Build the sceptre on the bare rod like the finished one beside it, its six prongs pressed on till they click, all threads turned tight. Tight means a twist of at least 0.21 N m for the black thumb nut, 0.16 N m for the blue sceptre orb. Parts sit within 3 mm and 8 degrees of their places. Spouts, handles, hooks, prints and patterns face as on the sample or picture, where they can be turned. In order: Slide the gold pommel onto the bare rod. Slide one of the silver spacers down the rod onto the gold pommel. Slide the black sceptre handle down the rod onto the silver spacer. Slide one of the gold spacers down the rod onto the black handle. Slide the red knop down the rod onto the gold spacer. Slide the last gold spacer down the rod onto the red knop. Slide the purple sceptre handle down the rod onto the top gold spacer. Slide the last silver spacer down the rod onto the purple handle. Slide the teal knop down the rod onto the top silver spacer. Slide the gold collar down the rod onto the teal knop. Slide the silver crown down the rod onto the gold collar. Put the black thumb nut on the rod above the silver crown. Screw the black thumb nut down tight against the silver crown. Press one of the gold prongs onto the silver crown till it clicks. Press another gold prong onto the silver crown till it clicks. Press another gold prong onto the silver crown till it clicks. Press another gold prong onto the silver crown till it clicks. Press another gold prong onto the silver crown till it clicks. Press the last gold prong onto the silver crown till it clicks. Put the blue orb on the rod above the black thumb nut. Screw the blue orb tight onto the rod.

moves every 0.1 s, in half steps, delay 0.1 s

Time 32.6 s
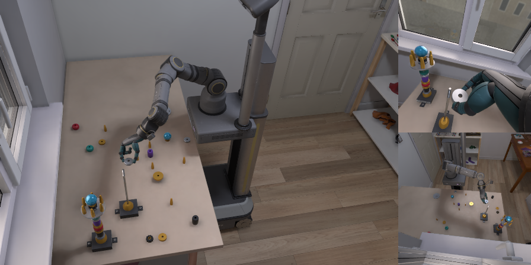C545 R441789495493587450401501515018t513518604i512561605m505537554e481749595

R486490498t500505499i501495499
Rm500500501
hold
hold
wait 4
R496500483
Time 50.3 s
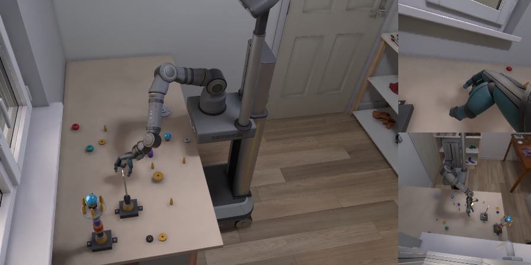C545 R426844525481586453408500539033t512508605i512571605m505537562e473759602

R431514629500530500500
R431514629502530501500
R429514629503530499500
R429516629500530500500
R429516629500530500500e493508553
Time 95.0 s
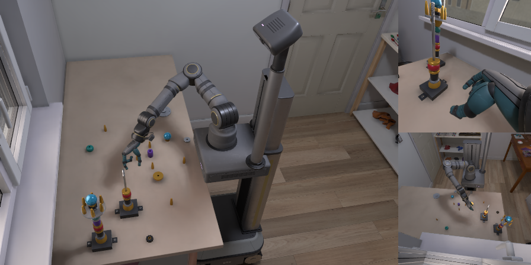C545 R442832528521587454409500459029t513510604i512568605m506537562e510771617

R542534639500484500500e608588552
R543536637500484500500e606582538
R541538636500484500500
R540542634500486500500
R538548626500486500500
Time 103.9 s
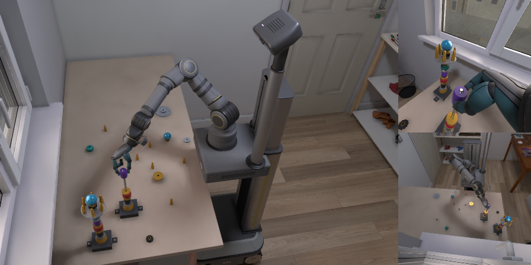C545 R437800488516587453405500468014t513520604i512555606m506538553e496741585

hold
R500524500e494506498
R500550500e490506492
R502584501e486508481
R500600500
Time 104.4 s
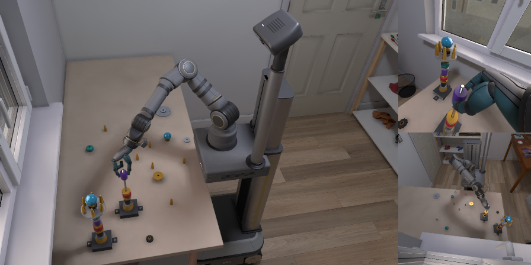C545 R437806488516587453405500468014t513520604i512555606m506538553e494742583

R499600502
R499590502
R501568503e486500466
R501548503t500509498i502490497e489504480
Rt500503499i501497499
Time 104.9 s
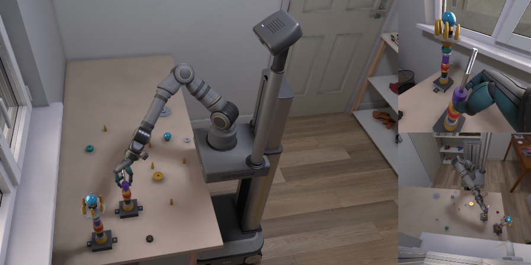C545 R437822488516586453405500468014t513520604i512555606m506538553e492743577

R499512502t500499500i500501500
R500504500500498500500t500499500
Rt500498500i499502500
Rt500498500i500502500
Rt500495500i500507500m500500501
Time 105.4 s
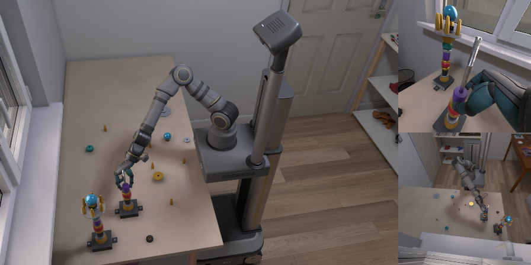C545 R437824488517587453406500467018t513517604i512558606m506538553e491743576

Rt500493500i500509500m500499505
Rt500496500m500498506
Rt500499500m499499506
Rm499500505
Re512474470
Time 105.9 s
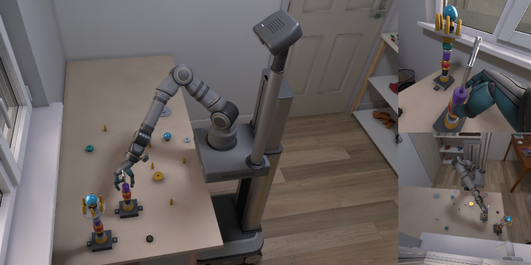C545 R437824488517587453406500467026t513512604i512566606m505536559e491743576

Rm500500502e523456445
hold
Re522466453
Re513482473
Re509486478
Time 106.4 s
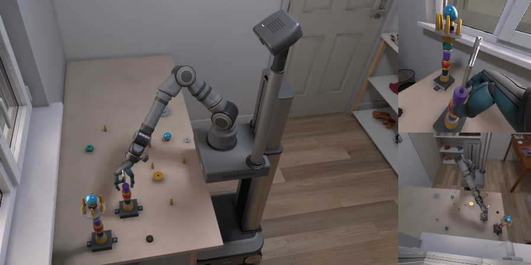C545 R437824488517586453406500467026t513513604i512567606m505536562e494738570

Re508488480
Re508488480
Re508486480
Re509486478
Re509486478
Re509486478
Re509486478
Re509486478
Re509486478
Re510486476
R498498504t500498501i500501500e513488479
R493492523t500494501i500505500e506498518
R485482552t500495500e522482516
R491484589498500499500e527490561
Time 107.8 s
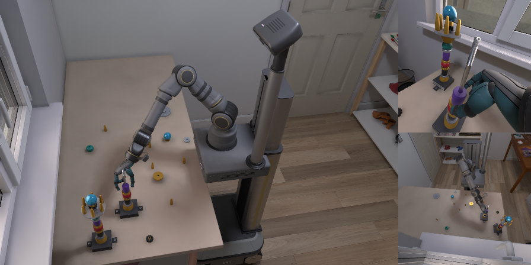C545 R436824490516587453405500467032t513508605i512570606m505536562e494737570

R508490620496498498500
R527498648492496499500
R545510668489494500500
R559518665487494499500
R564524644490494498500
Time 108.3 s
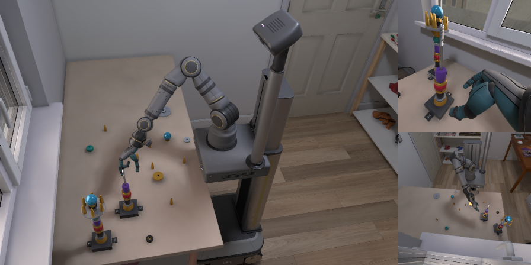C545 R442824515518585450406500466034t512507604i512571606m505536562e503739591

R568528632493494497500
R569530631493494497500
R572532630
R572534628494496498500
R575534627494498498500
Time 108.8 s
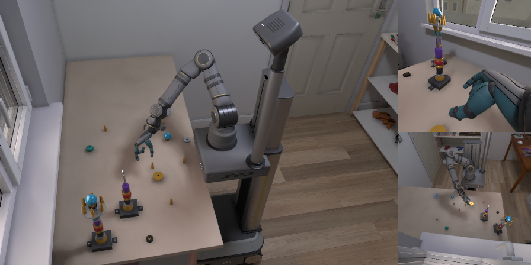C545 R455830540521582447407500463034t512507604i512571606m505536562e521745610

R578534626
R578534626
R581536623501502498500
R582538621503504499500
R585540618503506499500
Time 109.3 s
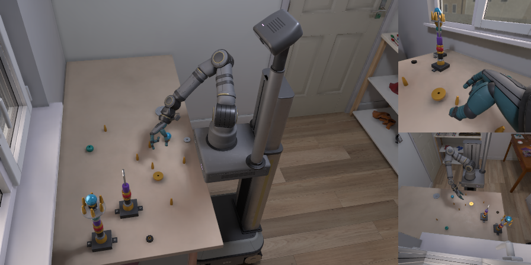C545 R471837564521581445407499464034t512507604i512571606m505536562e541749617

R588540617504508500500
R589540613506508500500
R592542612508510501500
R593546610510510502500
R591550605510512502500
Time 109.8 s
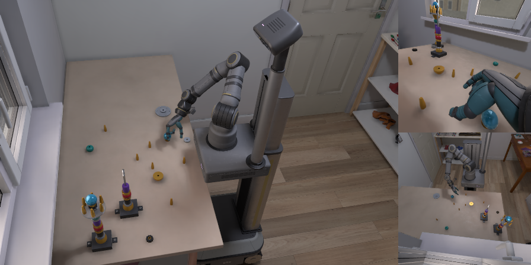C545 R488845586516583447405499469034t512507604i512571606m505536562e559751615

R589552598513512501500
R574554578511510500500
R554552557508508501500
R531540535
hold
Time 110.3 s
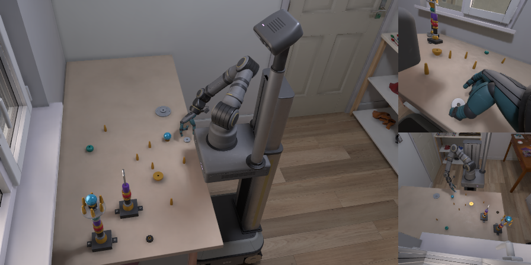C545 R502855601512586451403499476034t512507604i512571606m505536562e568756614

hold
R500502500501500498500
R498500499
hold
hold
